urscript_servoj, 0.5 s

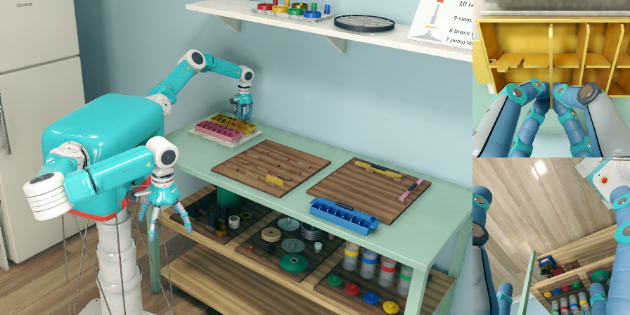R joints 86 82 -61 117 109 -98 -34, 391 -315 206, 0 0 -100, 0 100 0, 126, tips 0 -73 123, 72 0 123, 0 72 123, -72 0 123. L joints 27 112 -70 59 -45 68 157, 207 807 69, 0 0 -100, -89 -46 0, 0, tips 0 7 122, 7 0 122, 0 -7 122, -7 0 122. Torso joints 399. Base. Camera 989 -1382 1006, -31 84 -44, 93 36 2
servoj([1.4989, 1.4297, -1.0581, 2.0351, 1.8977, -1.7125, -0.5911]) # right
rq_move(0) # right
set_thumb([0.000, -0.073, 0.123]) # right
set_index([0.072, 0.000, 0.123]) # right
set_middle([0.000, 0.072, 0.123]) # right
set_ring([-0.072, 0.000, 0.123]) # right
servoj([0.4625, 1.9551, -1.2279, 1.0262, -0.7808, 1.1830, 2.7327]) # left
rq_move(255) # left
set_thumb([0.000, 0.007, 0.122]) # left
set_index([0.007, 0.000, 0.122]) # left
set_middle([0.000, -0.007, 0.122]) # left
set_ring([-0.007, 0.000, 0.122]) # left
set_torso([0.399])
set_base([0.000, 0.000, 0.0000])

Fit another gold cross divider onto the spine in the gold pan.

servoj([0.4441, 1.9281, -1.2444, 1.0299, -0.7646, 1.1370, 2.7285]) # left
set_thumb([0.000, -0.013, 0.108]) # left
set_index([-0.020, 0.000, 0.100]) # left
set_middle([0.000, 0.022, 0.099]) # left
set_ring([0.020, 0.000, 0.100]) # left
set_base([0.000, 0.000, -0.0001])
